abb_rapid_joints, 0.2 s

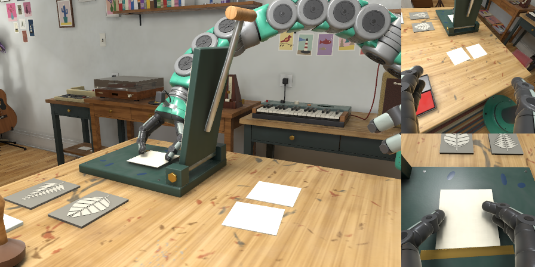R joints 4 19 4 14 38 18 2, 871 -177 47, 43 49 -76, 81 -59 8, 63, tips 0 -44 145, 12 28 145, -12 44 147. L joints 12 5 27 21 2 27 0, 556 307 230, 29 -75 -59, -89 -44 11, 126, tips 0 75 145, 12 -74 147, -12 -74 147. Camera 837 637 308, -10 -96 -26, -99 10 -1
T_ROB_R: MoveAbsJ [4.2,18.9,4.5,13.6,38.1,17.9,2.5], vmax, fine, tool0;
T_ROB_R: g_MoveTo 63.1;
T_ROB_R: Set_thumb [0.0,-43.9,145.4];
T_ROB_R: Set_index [11.5,28.2,145.2];
T_ROB_R: Set_middle [-11.5,44.4,146.8];
T_ROB_L: MoveAbsJ [12.0,5.4,27.0,20.6,2.4,26.9,0.4], vmax, fine, tool0;
T_ROB_L: g_MoveTo 126.1;
T_ROB_L: Set_thumb [0.0,75.2,145.4];
T_ROB_L: Set_index [11.5,-74.1,146.5];
T_ROB_L: Set_middle [-11.5,-74.1,146.5];

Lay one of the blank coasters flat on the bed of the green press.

T_ROB_R: MoveAbsJ [4.0,18.8,4.7,13.8,38.4,17.6,1.9], vmax, fine, tool0;
T_ROB_R: g_MoveTo 48.5;
T_ROB_R: Set_thumb [0.0,-32.8,144.4];
T_ROB_R: Set_index [11.5,28.1,144.8];
T_ROB_R: Set_middle [-11.5,29.1,145.4];
